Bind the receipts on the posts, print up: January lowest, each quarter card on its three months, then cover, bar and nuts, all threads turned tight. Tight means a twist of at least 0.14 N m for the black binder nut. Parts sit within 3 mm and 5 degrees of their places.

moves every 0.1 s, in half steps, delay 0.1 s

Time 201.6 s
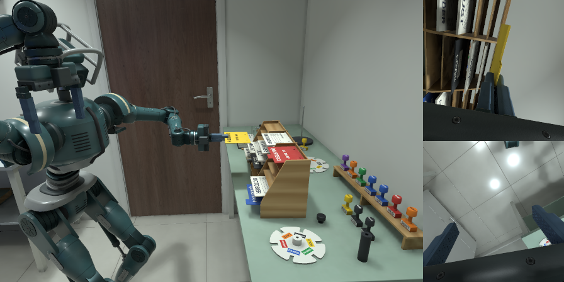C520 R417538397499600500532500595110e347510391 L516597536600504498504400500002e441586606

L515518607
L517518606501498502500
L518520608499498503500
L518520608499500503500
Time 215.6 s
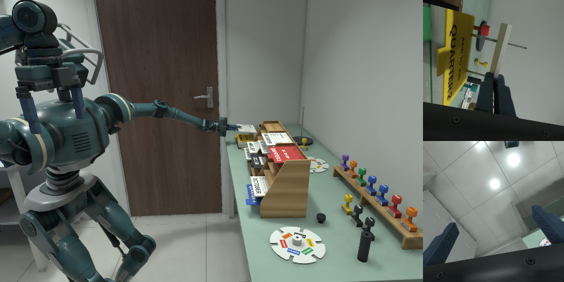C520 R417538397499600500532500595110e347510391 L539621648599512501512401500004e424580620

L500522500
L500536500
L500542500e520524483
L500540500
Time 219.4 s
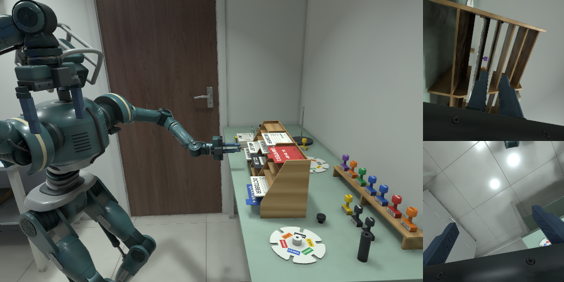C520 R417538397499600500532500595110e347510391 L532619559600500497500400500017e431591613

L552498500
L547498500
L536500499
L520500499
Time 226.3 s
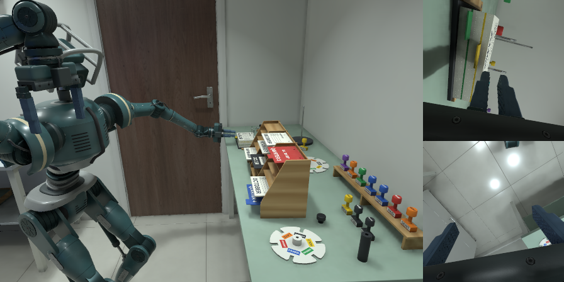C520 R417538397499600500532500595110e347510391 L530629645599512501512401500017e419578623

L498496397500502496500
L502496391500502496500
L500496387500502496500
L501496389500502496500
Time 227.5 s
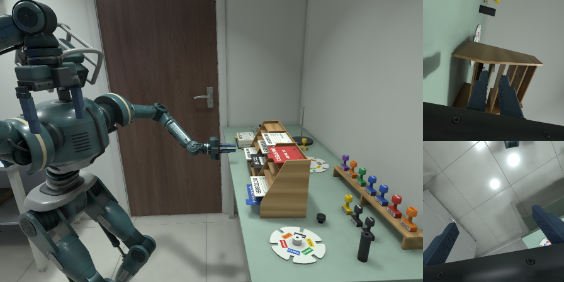C520 R417538397499600500532500595110e347510391 L527627577600503498503400500017e423586619

L502496425
L502498452501500497500
L501498477
hold
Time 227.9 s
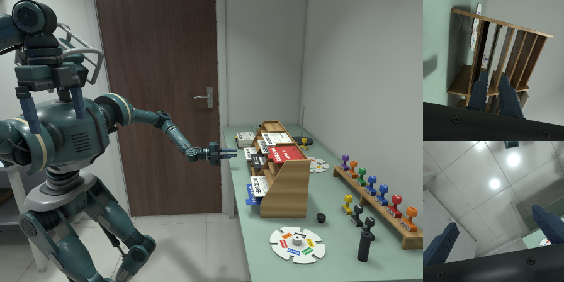C520 R417538397499600500532500595110e347510391 L526626560600500497500400500017e427595613

hold
hold
L514502502
L532502501
L547500500
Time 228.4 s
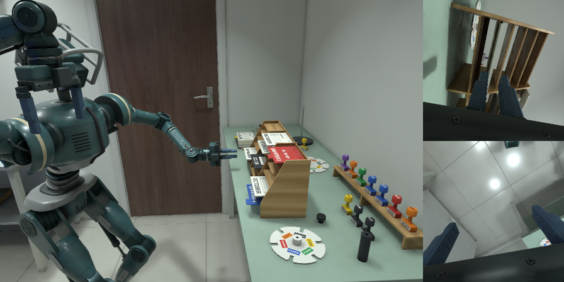C520 R417538397499600500532500595110e347510391 L529626559600500497500400500017e429596612

L551500498
L546500501
L536500499
L520500499
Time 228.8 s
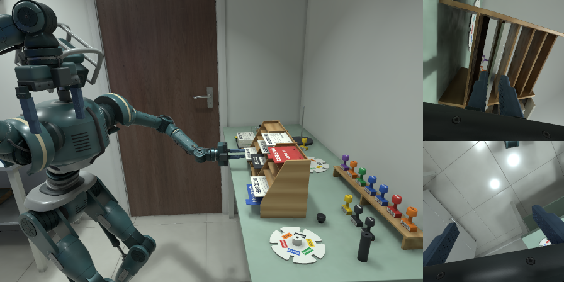C520 R417538397499600500532500595110e347510391 L538626559600500497500400500017e432599608

hold
hold
L500500500498500501483
hold
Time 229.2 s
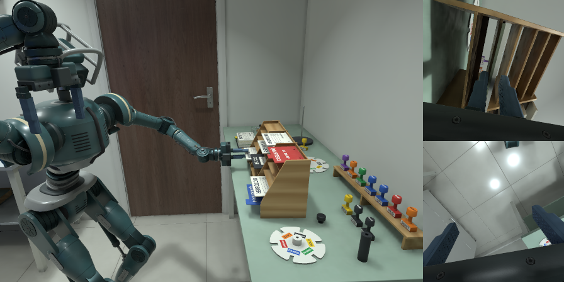C520 R417538397499600500532500595110e347510391 L540626559600500497500400500017e433600607

hold
hold
hold
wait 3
L482498500e497486511
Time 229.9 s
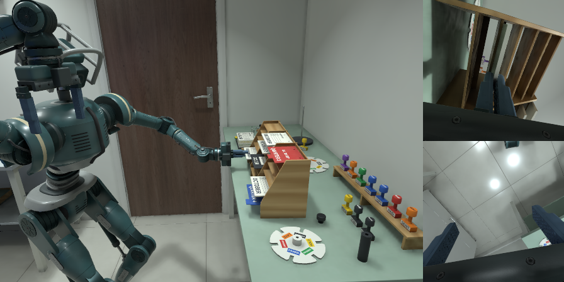C520 R417538397499600500532500595110e347510391 L540627559600500497500400501004e433600607

L462496501
L433494501
L408494500
L396494504
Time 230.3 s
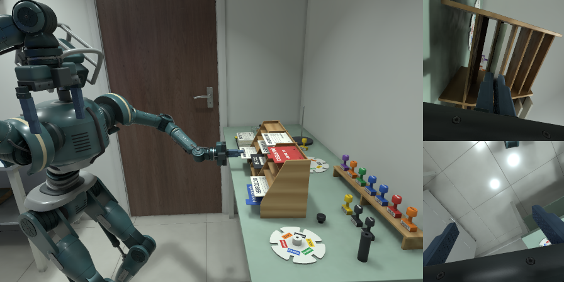C520 R417538397499600500532500595110e347510391 L532626559600500497501400501004e430596611

L401494513
L429492537500500500500
L463492564501500502500
L498490587501500502500
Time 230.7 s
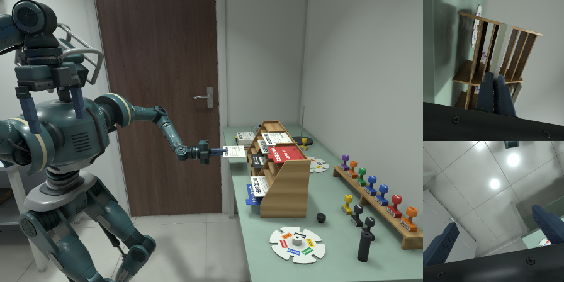C520 R417538397499600500532500595110e347510391 L512624565600501497501400501004e421583621

L519490603500500504500
L531490608500498504500
L532490610500498504500
L532490610500498504500
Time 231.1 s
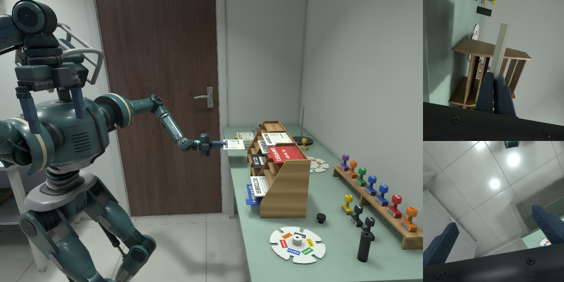C520 R417538397499600500532500595110e347510391 L516622584600504498504400500004e418572624

L532490610500498504500
L531490608500498504500
L532490610500498504500
L532490610500498504500
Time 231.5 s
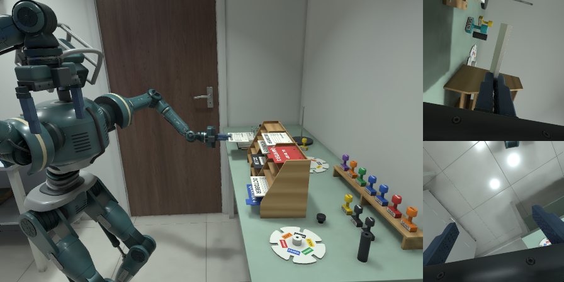C520 R417538397499600500532500595110e347510391 L523620607600507498507400500004e416565625

L531490608500498504500
L531490608
L530490606499498503500
L530494597500498504500
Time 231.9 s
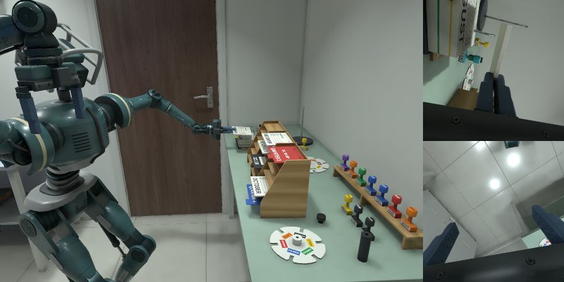C520 R417538397499600500532500595110e347510391 L531618631600510499510400500004e416567625

L530498584
L526506554499496503500
L524512524
L516508505
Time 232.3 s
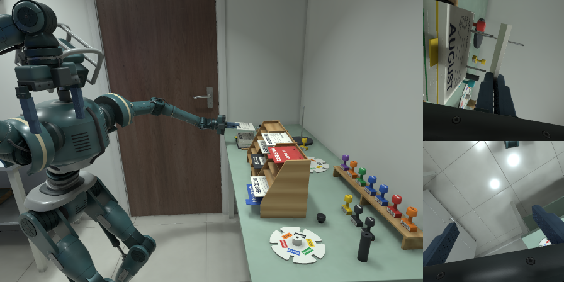C520 R417538397499600500532500595110e347510391 L537618648599512500512401500004e420577622

L507504501
hold
hold
L497498499
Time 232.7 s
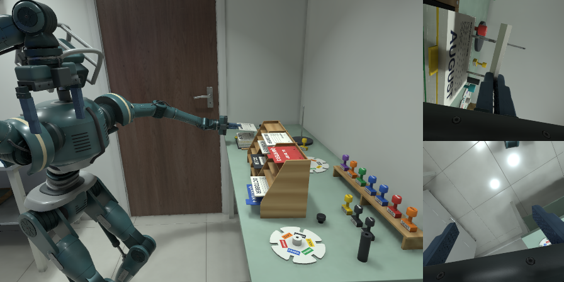C520 R417538397499600500532500595110e347510391 L539619649599513501513401500004e423580621

L495498498502502499500
L495502498
L499508498
L500510500
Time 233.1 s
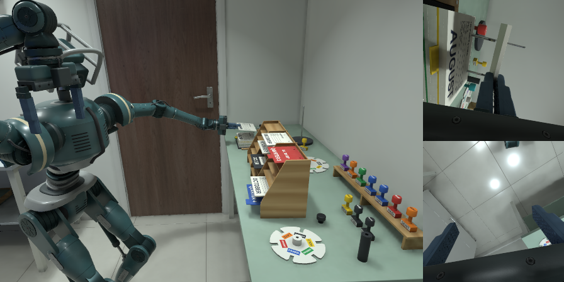C520 R417538397499600500532500595110e347510391 L539619648599512500512401499004e422580621

L500510500
hold
hold
hold
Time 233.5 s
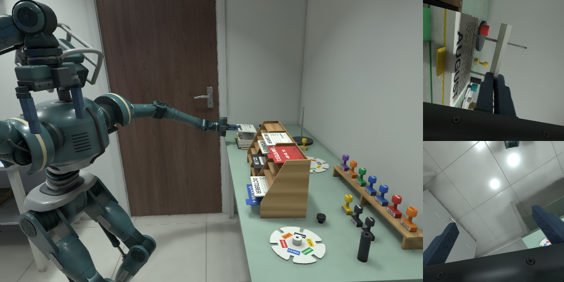C520 R417538397499600500532500595110e347510391 L539621648599512500512401500004e423581620

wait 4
L498498501
hold
hold
L498506501
L498516501
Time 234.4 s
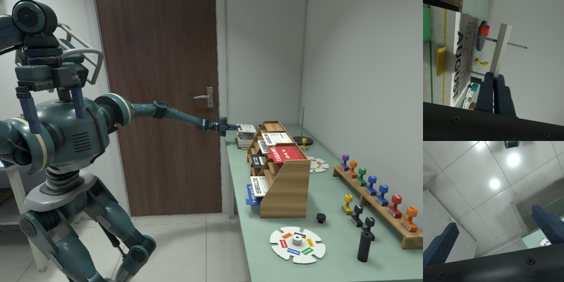C520 R417538397499600500532500595110e347510391 L539621648599512500512401499004e423581620

L499530498
L499536498
L499534498
L499522498498500501510
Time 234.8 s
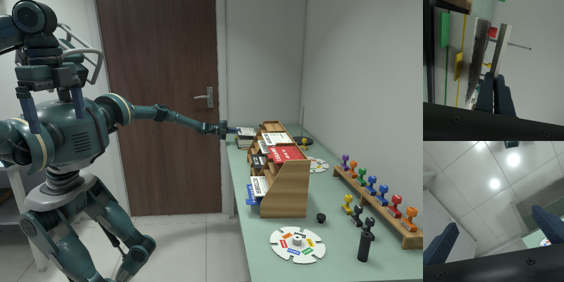C520 R417538397499600500532500595110e347510391 L539627648599512500512401500004e424585619

L500510500
L500504500
hold
hold
hold
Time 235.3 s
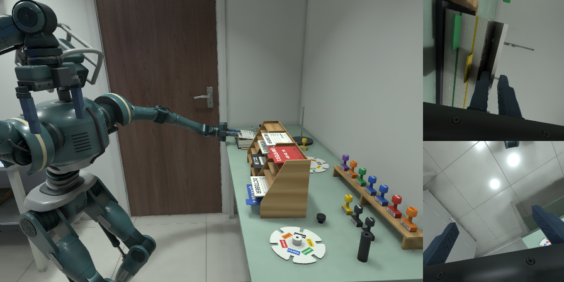C520 R417538397499600500532500595110e347510391 L539629648599512500512401500014e425587617

hold
hold
hold
L501500502
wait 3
L484498499
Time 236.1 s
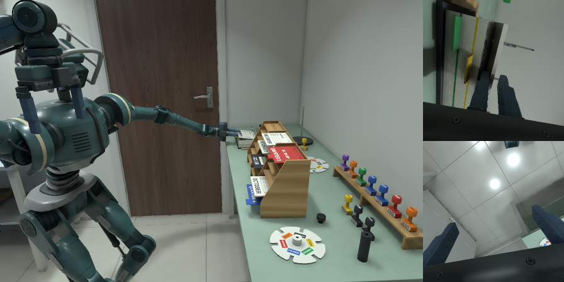C520 R417538397499600500532500595110e347510391 L539629649599513500513401500014e425587617

L467496497
L452490486502500499500
L451486467
L470484439499502498500
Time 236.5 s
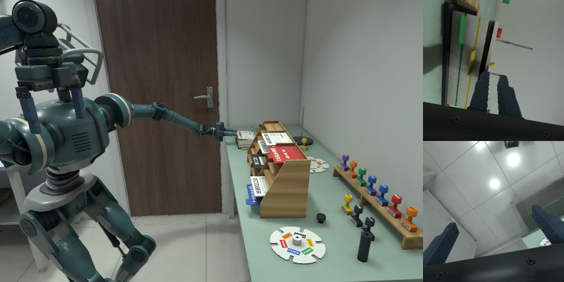C520 R417538397499600500532500595110e347510391 L532628648599512501512401500014e420581622

L493482413
L508480399501500497500
L510478393501500497500
L511478391
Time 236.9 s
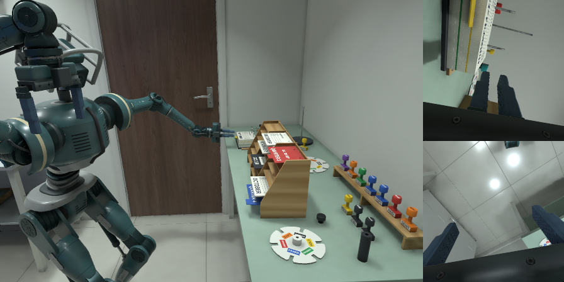C520 R417538397499600500532500595110e347510391 L529625631599511500511401500014e417570624

L511478391501502497500
L511478391
L512478392501502497500
L512478392
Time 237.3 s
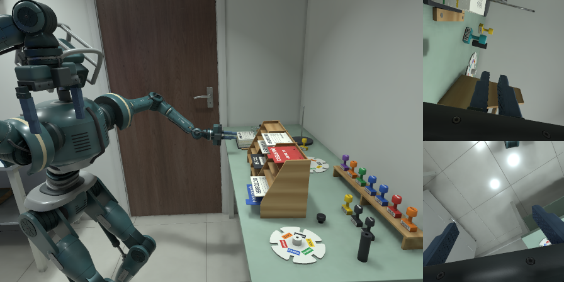C520 R417538397499600500532500595110e347510391 L531620607600510500510400500014e417570624

L512478392501500497500
L511478391500500496500e523548484
L511480391
L512478392501502497500
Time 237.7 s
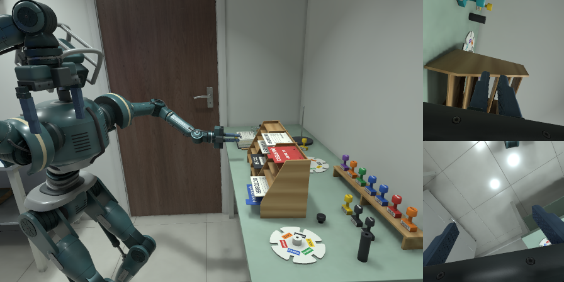C520 R417538397499600500532500595110e347510391 L533615581600507499507400500014e423582620

L512480392
L512478392501500497500
L511478391
L511480391499502498500
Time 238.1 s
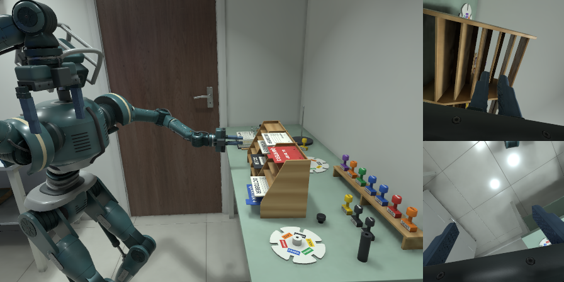C520 R417538397499600500532500595110e347510391 L535610557600506499506400500014e431595610

L512480392499502498500e550544436
L510480393501500497500e551538429
L509478392501500497500e550536422
L511478391e547532417
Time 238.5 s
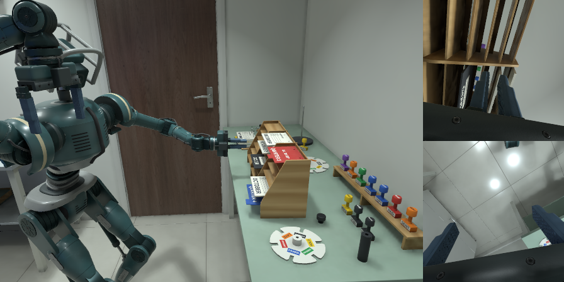C520 R417538397499600500532500595110e347510391 L536606537600505498505400500014e439602599

L512480392499502498500e544524412
L512480392500502496500e541518409
L509480392e536512405
L511478391e534506401
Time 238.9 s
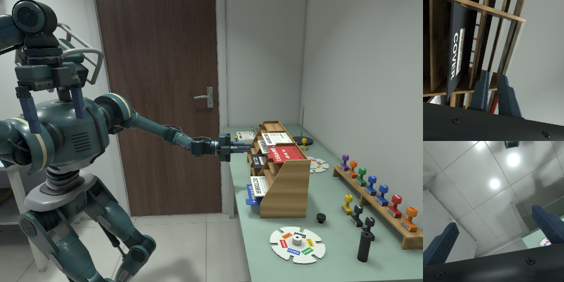C520 R417538397499600500532500595110e347510391 L538602513600503497503400500014e448608580

L512478392499500498500e530498401
L511480395
L507482401499502498500
L505486427
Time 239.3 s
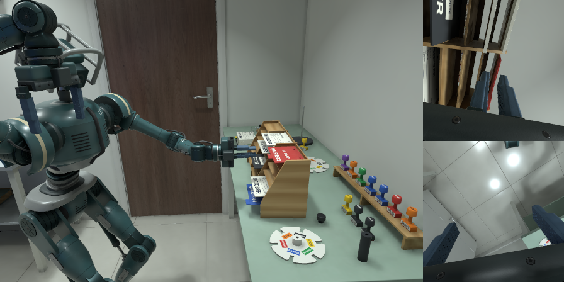C520 R417538397499600500532500595110e347510391 L540597490600501498501400500014e454608558

L503492453
L502496478
hold
hold
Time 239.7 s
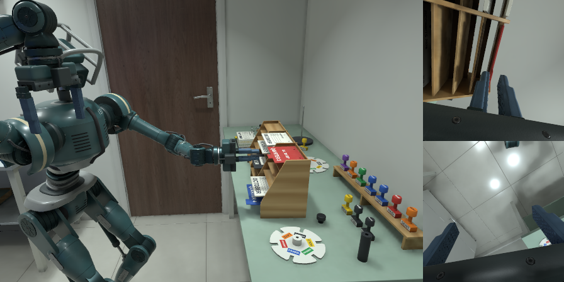C520 R417538397499600500532500595110e347510391 L541595478600501497501400500014e455606547

hold
L516500501
L533500499
L546498498501500497500
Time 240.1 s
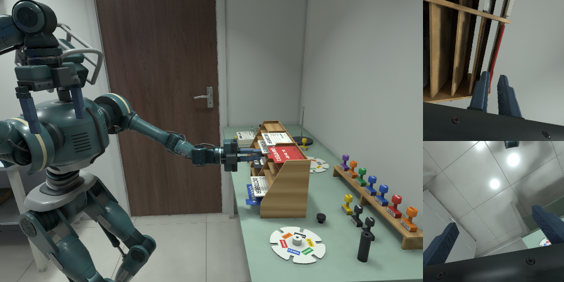C520 R417538397499600500532500595110e347510391 L543595478600501497501400500014e456606547

L551498498
L546500498
L538500499
L520500499
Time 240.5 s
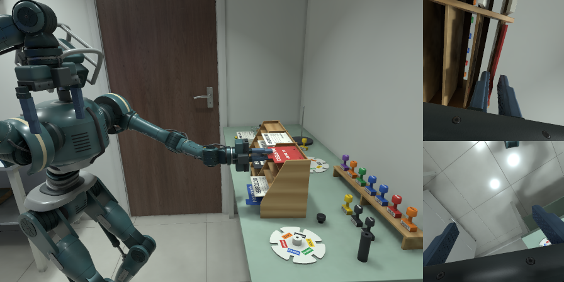C520 R417538397499600500532500595110e347510391 L553595478600499497499400500014e457602542

hold
L501500502
L501500502501500502486
hold
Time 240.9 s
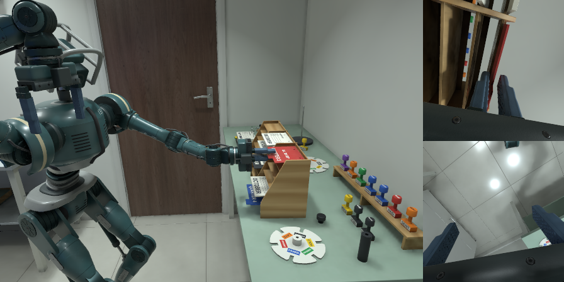C520 R417538397499600500532500595110e347510391 L555595478600500497500400500014e457601540

hold
hold
hold
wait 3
L484498499
